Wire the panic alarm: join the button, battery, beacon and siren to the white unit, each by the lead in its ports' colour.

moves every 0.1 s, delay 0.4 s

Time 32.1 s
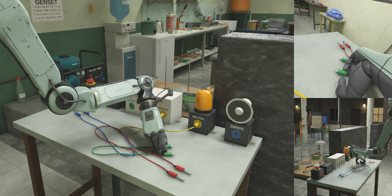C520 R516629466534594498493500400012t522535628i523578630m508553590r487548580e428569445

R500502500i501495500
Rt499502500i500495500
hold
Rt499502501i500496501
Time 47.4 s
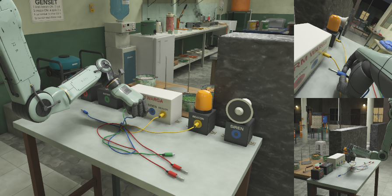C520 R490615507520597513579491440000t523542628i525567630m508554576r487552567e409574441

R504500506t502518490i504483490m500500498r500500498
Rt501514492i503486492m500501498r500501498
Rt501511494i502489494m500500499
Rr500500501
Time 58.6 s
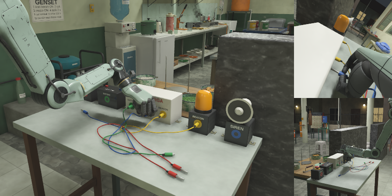C520 R498618516517598504577489438000t524541628i525567630m508554575r486552567e417568455

Rt503517491i504484489
Rt503520489i504481487
Rt504522487i505479485
Rt505525485i506477483
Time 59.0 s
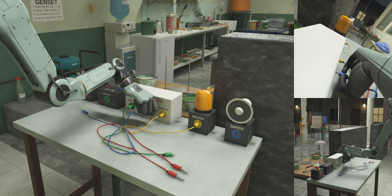C520 R499618517517598504577489437000t524542628i525567631m508554575r486552567e419567457

R499500500t505526485i506476482
R496500495
R494500491t504526484
R493500490t503522487i505479485m500500499r500501499
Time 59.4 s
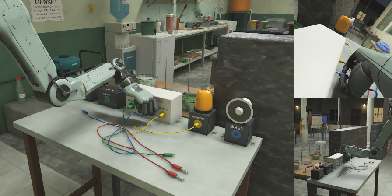C520 R499618517517598504577489437000t523542628i525567630m508554575r486551567e419567457

R494500493t503518490i504482488m500501498r500501498
R497500497t502514493i503486491m500501497
Rt502511494i502489493m500500499
Rm500499501
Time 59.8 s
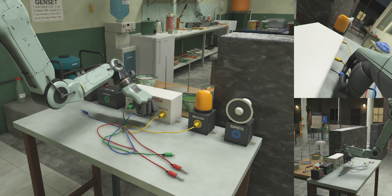C520 R497618515517598505577489438000t524542628i525567630m508554575r486551567e417569454

hold
Rm500500502r500500501
hold
hold
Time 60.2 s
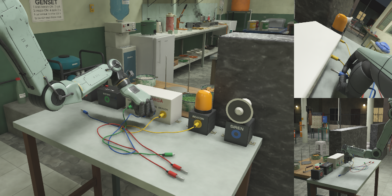C520 R496618514517598505577489438000t524542628i525567630m508555573r486552566e416570452

R500501501502499499500
R499502502504498498500
R498502503505498497500
R498502504505498496500
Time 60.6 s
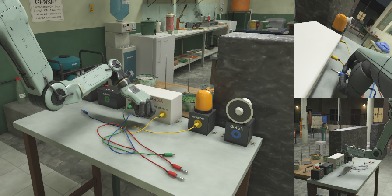C520 R496618513517598505577489438000t524542628i525567630m508555575r486552566e416569453

R498502504505497496500
R499502504505497497500
R501501505503499498500
R503501505502500498500
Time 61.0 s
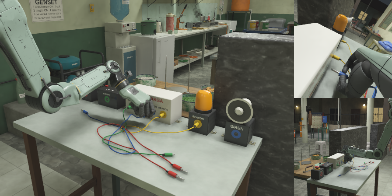C520 R496619515520597511579490439000t524542628i525567630m508555575r486552567e415571450

R504500507
R504500507
R505500506
R505500504t502512494i503487492r500499501
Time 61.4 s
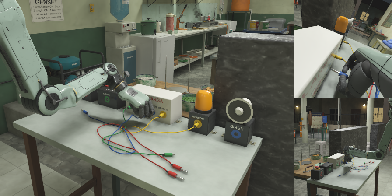C520 R496619517524596517580490441000t524542628i525567630m508555575r486552567e413572447

R504500503t501515492i503485490
R504500502t501512494i502487492
R502499503t501515493i501484490
Rt503518490i503482488
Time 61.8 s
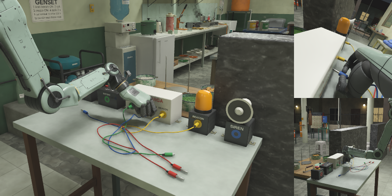C520 R498619520525595518580490441000t524542628i525567630m508555575r486552567e414571450

Rt504521489i505480487
Rt504523487i505478485
R502500502t505525484i506476482
R504500505
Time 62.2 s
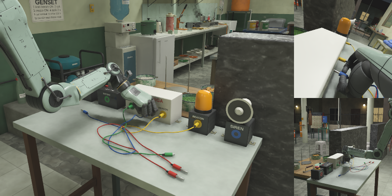C520 R499619520525595518580490441000t523542628i525567630m508555575r486551567e415570451

R505499507
R506499508t505525485
R505500508
R504500507500501500500
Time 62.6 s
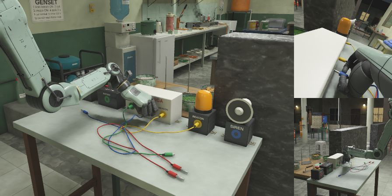C520 R499620520525595517580490441000t523543627i525567630m508555575r486551567e415570451

R504500507500501500500
R506500509
R507500510500501500500
R507500511t505525484i506475482
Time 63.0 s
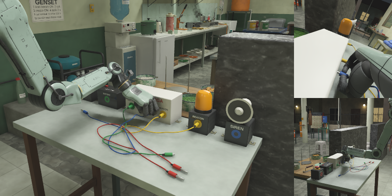C520 R500619522525595517580490441000t522543627i525568630m508555575r486551567e416569453

R507500511500501500500
R506500511
R505500509
R505500508
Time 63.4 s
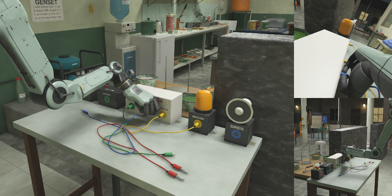C520 R501619523525595517579490439000t521543627i525568630m508555575r486551567e417569454

hold
hold
R502500504t503513493i503486492
R500500501t501500500i500499500
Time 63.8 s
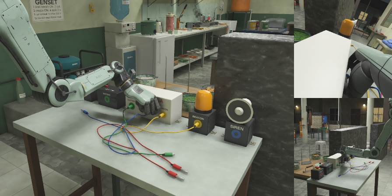C520 R502619525525595517578490439000t521543627i524568630m508555575r486551567e418568457

Rt500499500i499500500
R500501502i499501500
Rt500499500
R500499501t500498500i500500499
R498491500t500494500i499504499m500500501r500500501
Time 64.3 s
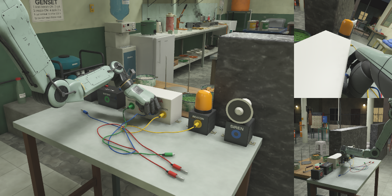C520 R502619524525595517578490439000t521543628i526568631m508555575r486551567e418568456

R497483497500501501500t501492501i499509499m500499506r500498506
R498478487501506501500t501495501i499509500m500498509r500499506
R500479476502511500500i499504500m500498509r501499506
R504488464503517500500m500500507r501499506
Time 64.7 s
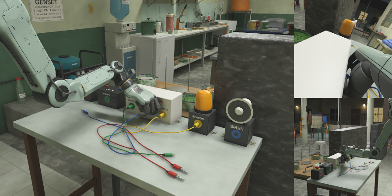C520 R502619525525595517578490439002t521541627i524571631m508555575r486551567e418568456

R508497455504522501500i500499500m500500505r500499505
R509500452504524501500r500499504
R509501451504525500500
R509502451504525499500
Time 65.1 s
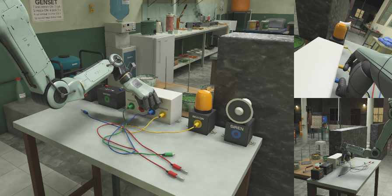C520 R501610519526595517573492432012t522535628i523579630m508552584r486550574e417569454

R509504450504525499500
R509505451504525499500
R509506451503525499500
R508507452503525498500
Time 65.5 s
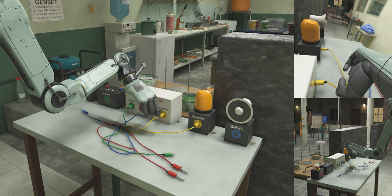C520 R505609499531594514545498411012t522535628i523578630m508552589r487548579e419570449

R508508453503525497500
R509509453503524497500
R509510453503523497500
R508510457502522497500
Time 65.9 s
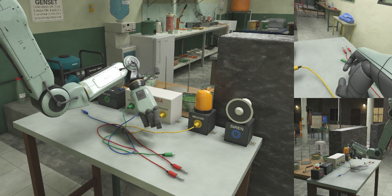C520 R510611477536593507509505400012t522535628i523578630m508552589r487548580e421571444

R507508462501521497500
R505506470501516497500
R504504479501511498500
R502502490500506499500
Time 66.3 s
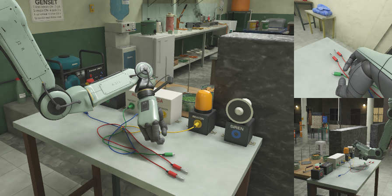C520 R514615455542591498472511405012t522535628i523578630m508552589r487548580e424571439

hold
R500500500
hold
R500501500499500501500
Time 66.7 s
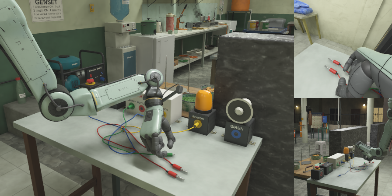C520 R517618441544589490450515415012t522535628i523578630m508552589r487548580e428570437

R503503498497500503500
R506505495495501506500
R508508492493503509500
R510511490491504511500
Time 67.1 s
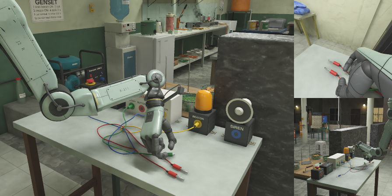C520 R517618440544589489448514416012t522535628i523578630m508552589r487548580e428570437

R510512491492505510500
R509512493494505509500
R508511498497503506500
R508509503500502502500
